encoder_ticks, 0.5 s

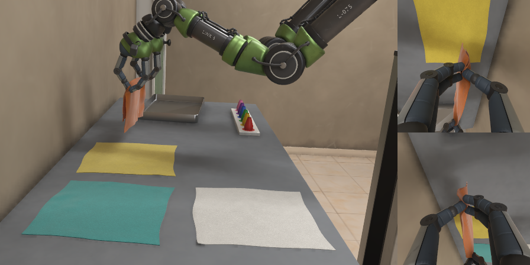R joints -13 35 80 -12 -69 -165, 741 -96 192, 14 -1 -99, -99 5 -14, 0, tips 0 -5 142, 12 7 144, -12 7 144. L joints -13 35 80 -12 -69 -164, 742 96 193, 14 0 -99, 99 5 14, 0, tips 0 6 142, 12 -7 144, -12 -8 144. Torso joints 675. Base. Camera 479 1212 397, 5 -96 -28, -100 -7 5
1902,2446,2963,1908,1263,173,0,0,-5,142,12,7,144,-12,7,144,1899,2448,2963,1909,1267,177,0,0,6,142,12,-7,144,-12,-8,144,675,0,0,2048

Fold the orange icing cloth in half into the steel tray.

1903,2446,2963,1908,1263,173,0,0,15,129,12,-10,135,-12,-9,136,1899,2448,2962,1908,1267,177,0,0,-14,129,12,9,136,-12,9,135,675,15,-147,2044
